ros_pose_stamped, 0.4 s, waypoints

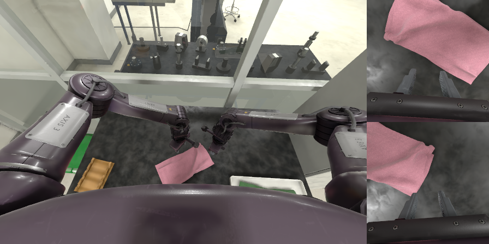R 403 -172 890, 0 0 -100, 84 -54 0, 41. L 413 16 897, 0 0 -100, -79 61 0, 48. Base. Head 0 58. Camera 126 -1 1622, 53 0 -85, 0 -100 0
right_pose: {position: {x: 0.4026, y: -0.1725, z: 0.8903}, orientation: {x: 0.877, y: 0.480, z: -0.001, w: 0.001}}
right_gripper: {position: 0.0411}
left_pose: {position: {x: 0.4125, y: 0.0163, z: 0.8967}, orientation: {x: 0.442, y: -0.897, z: -0.002, w: 0.002}}
left_gripper: {position: 0.0477}
base: {forward: 0.0000, left: 0.0000, turn_left: 0.000}
head: {pan: 0.000, tilt: 1.011}

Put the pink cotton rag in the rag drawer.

right_pose: {position: {x: 0.3825, y: -0.1657, z: 0.9017}, orientation: {x: 0.914, y: 0.406, z: 0.008, w: 0.000}}
left_pose: {position: {x: 0.4194, y: -0.0214, z: 0.9065}, orientation: {x: 0.380, y: -0.925, z: -0.005, w: 0.007}}
base: {forward: 0.0000, left: 0.0001, turn_left: 0.000}
